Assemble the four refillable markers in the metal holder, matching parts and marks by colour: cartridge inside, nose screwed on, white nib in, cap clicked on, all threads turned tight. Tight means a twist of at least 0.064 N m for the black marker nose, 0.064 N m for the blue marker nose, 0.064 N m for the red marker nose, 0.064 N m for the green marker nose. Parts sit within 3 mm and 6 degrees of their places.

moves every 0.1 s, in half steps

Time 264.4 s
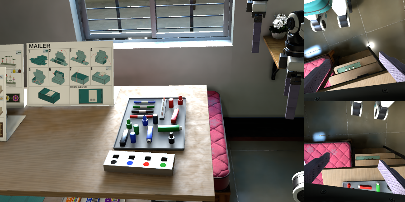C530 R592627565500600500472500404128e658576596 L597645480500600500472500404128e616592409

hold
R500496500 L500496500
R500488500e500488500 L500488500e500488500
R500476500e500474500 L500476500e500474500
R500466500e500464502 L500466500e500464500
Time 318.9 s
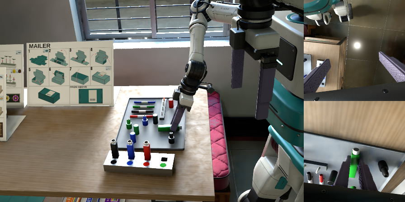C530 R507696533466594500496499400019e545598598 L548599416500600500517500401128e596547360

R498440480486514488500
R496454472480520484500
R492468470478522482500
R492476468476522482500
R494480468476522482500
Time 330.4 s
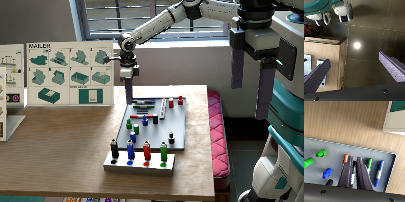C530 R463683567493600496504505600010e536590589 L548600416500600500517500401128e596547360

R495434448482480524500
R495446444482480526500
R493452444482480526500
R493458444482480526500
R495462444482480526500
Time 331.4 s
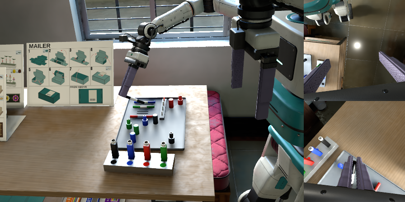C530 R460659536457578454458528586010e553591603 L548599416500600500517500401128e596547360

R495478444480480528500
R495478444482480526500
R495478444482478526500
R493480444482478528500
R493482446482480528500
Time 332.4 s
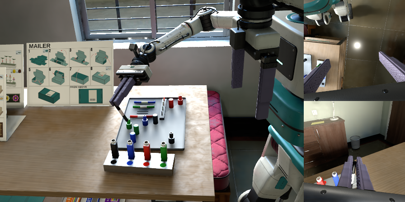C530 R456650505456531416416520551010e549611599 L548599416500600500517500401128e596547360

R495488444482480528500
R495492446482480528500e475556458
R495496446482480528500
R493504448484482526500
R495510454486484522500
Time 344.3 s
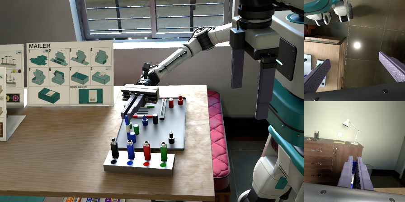C530 R469649485472500404404500528010e546627591 L548599416500600500517500401128e596547360

hold
hold
R500502500
R502506500
R502508500
R500510500
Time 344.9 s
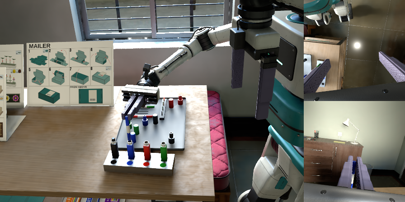C530 R469650485472500404404500528010e547627591 L548599416500600500517500401128e596547360

R500512500
R500512500
R500510500
hold
R500502500
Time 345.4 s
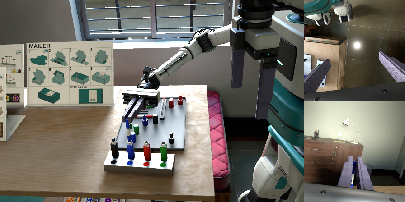C530 R469652485472500404404500528010e547628590 L548599416500600500517500401128e596547360

hold
hold
R500520500
R500540500
R502552500
R500556500
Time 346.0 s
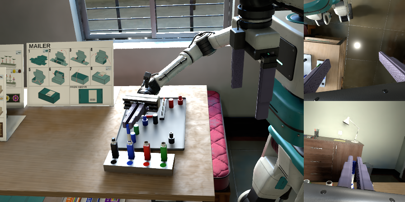C530 R469660485472500404404500528010e547632587 L548599416500600500517500401128e596547360

R500556500
R500550498e494518480
R500538498
R500524500
R500512500
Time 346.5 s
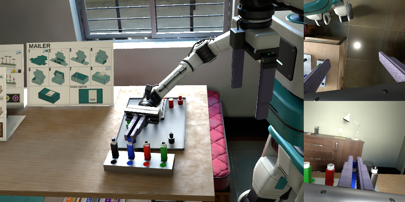C530 R469672484472500404404500528010e546637582 L548599416500600500517500401128e596547360

R500504502
hold
R500500500
R500500500500500500514
hold
hold
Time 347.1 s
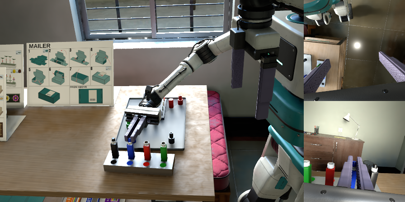C530 R469672485472500404404500528020e546638582 L548599416500600500517500401128e596547360

hold
R500496502500500498500
R498484512504504492500
R498472526510510486500
R497476536514514480500
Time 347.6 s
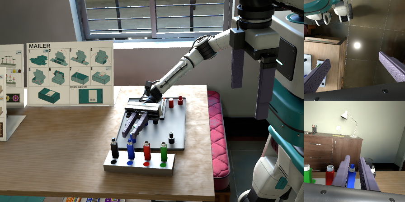C530 R469669487468505405405504532024e548633587 L548599416500600500517500401128e596547360

R497488544516516474500
R497498546518516472500
R497500546518516474503
R495500546518516474500
R495502546516518474500
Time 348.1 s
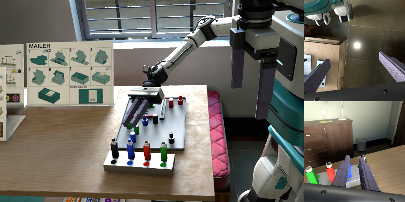C530 R468668500458530414415520548024e551616599 L548599416500600500517500401128e596547360

R497502544516518474500
R497504544518516474500
R495504546518516472500
R495506546516518472500
R495506546516518472500
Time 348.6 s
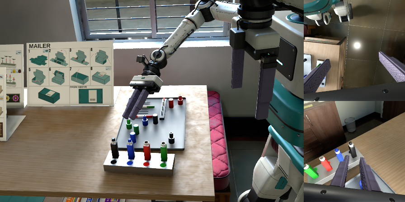C530 R467668512455553428431530566027e549597601 L548599416500600500517500401128e596547360

R497508546518516472500e482426484
R495508548518518472500e482432480
R495510548518518472500e482436476
R495510546518518472500e484454478
R495510546518518474500e486472482
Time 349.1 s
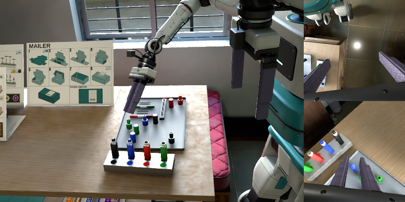C530 R466671525461575446451533581027e545581596 L548600416500600500517500401128e596547360

R495512546520518474500e484478482
R497512546518518472500e480482478
R497512546518518472500e478486476
R495514546518518474500e476494476
R495516544518518474500e472502474
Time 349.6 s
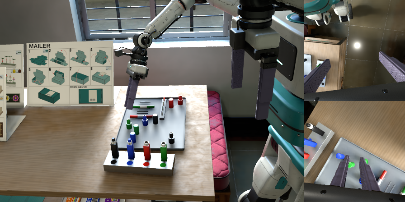C530 R464674538475591467473527593027e540577591 L548599416500600500517500401128e596547360

R495516544518518474500e470508472
R497518546518516474500e468512470
R497520546518516474500e467518467
R495522546518518474500e465526463
R495526546518518474500e463536459
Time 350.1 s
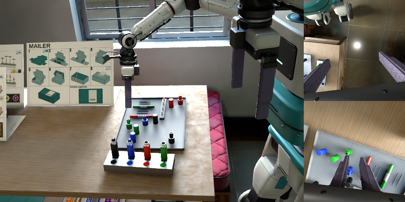C530 R463679551495599486494514599027e532581582 L548599416500600500517500401128e596547360

R497532544516518474500e463548457
R497538542516516476500e461558451
R498544532514512482500e469560456
R498544522510508488500e481554464 Le498502500
R500528512
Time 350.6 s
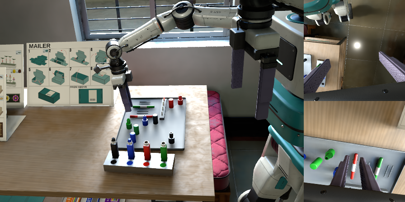C530 R463690560514599498509501600027e523596570 L548599416500600500517500401128e596547360

hold
hold
hold
R498516500
R500530500
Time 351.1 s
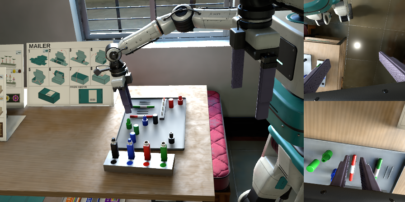C530 R463692561514599499509500600027e523598570 L548599416500600500517500401128e595547360

R500534500
R498530502
R500524500
R500516500
hold
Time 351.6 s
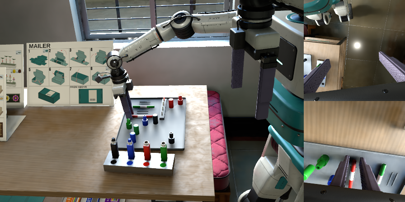C530 R463700561514599499509500600027e522603567 L548599416500600500517500401128e595547360

hold
R500500500500502500473
hold
R500500500
hold
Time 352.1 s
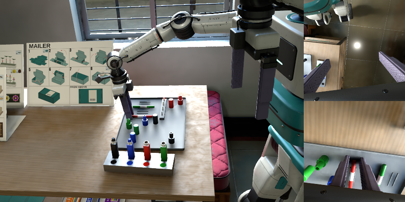C530 R463700561514599499510500599027e522603567 L548599416500600500517500401128e595547360

hold
hold
hold
hold
R500468498500498500500
R502434494498496502500
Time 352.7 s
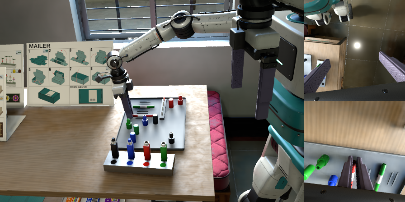C530 R463697561514599499509500600010e523601568 L548599416500600500517500401128e595547360

R506416482494492510500
R510414468488488516500e539442571
R511422456484484520500e549458571
R513434450482482524500
R515444446482480526500
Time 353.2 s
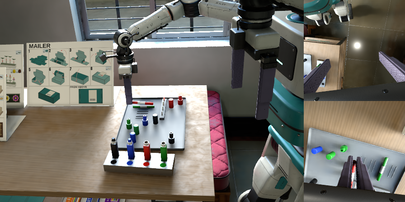C530 R465676552497599489496511599010e534587586 L548600416500600500517500401128e595548360

R515452446482478526500
R513460446482478524500
R513464448482480524500
R513466448480480526500
R513468448480480526500
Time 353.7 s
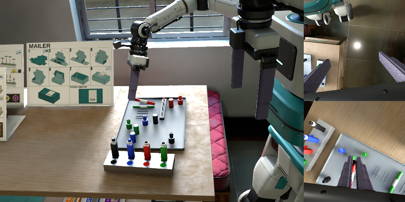C530 R469664537477593470472524593010e546587598 L548599416500600500517500401128e595547360

R515472448482480526500
R513476448482480526500
R513476448482480526500
R513476448482480526500
R515478448482478526500
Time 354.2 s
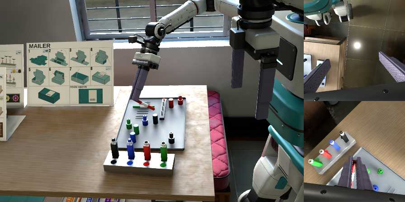C530 R473657523464578449449529581010e554591604 L548599416500600500517500401128e595547360

R513480448482478526500
R513482450482480526500
R513482448482480526500
R515482448482480526500
R515486448482478526500
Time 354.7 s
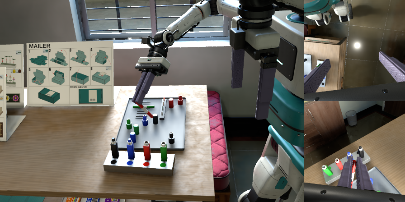C530 R476652509459558430427526563010e557595606 L548599416500600500517500401128e595547360

R513486448482478528500
R513488448482480528500
R513488448482480528500
R513490448482480528500
R515492446482478526500
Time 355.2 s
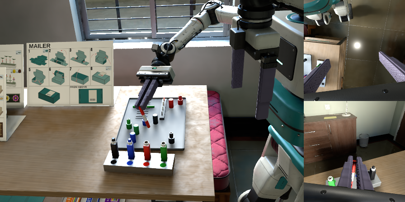C530 R480648494463534414411514544010e556606604 L548599416500600500517500401128e595547360

R515496448482478526500
R513504450484480526500
R511510456484484524500
R506508474490492514500
hold
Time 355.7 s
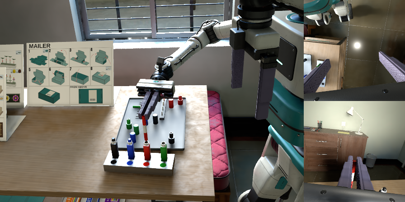C530 R483649483472514405404501528010e554623598 L548599416500600500517500401128e596547360

R502500500500500502500
hold
hold
hold
R500504500
R500508498
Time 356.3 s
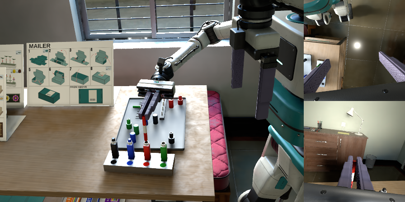C530 R483650483472514405404500528010e554624598 L548599416500600500517500401128e595547360

R500512498
R500512500
R502512500
R502510500
R500506500
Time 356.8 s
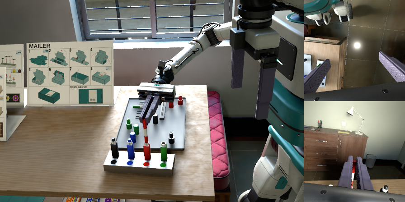C530 R483653482472514405404500528010e555625598 L548599416500600500517500401128e595547360

Re494492500
hold
R498500500502500500500
R500500500
hold
